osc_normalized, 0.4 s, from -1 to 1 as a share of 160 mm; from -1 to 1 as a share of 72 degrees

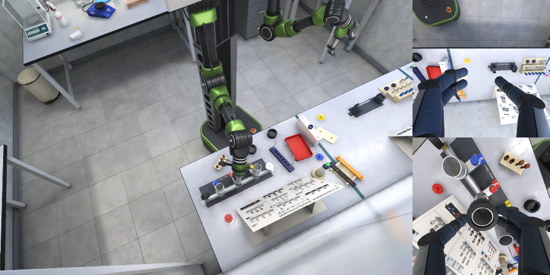R 527 -445 198, -1 1 -100, -69 73 1, 48, tips 0 -32 145, 12 33 146, -12 33 146. L 448 323 386, 20 6 -98, 34 93 12, 48, tips 0 33 145, 12 -32 147, -12 -32 146. Base. Camera 764 -712 1218, -42 24 -87, 65 75 -10

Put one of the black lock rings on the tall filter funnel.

[-0.001, 0.003, -0.365, 0.000, 0.000, 0.000, 0.47, 0.000, 0.000, 0.000, 0.000, 0.000, 0.000, 0.000, 0.000, 0.000, 0.000, 0.000, 0.000, 0.000, 0.000, 0.000, 0.23, 0.000, 0.000, 0.000, 0.000, 0.000, 0.000, 0.000, 0.000, 0.000, 0.000, 0.000, 0.000]
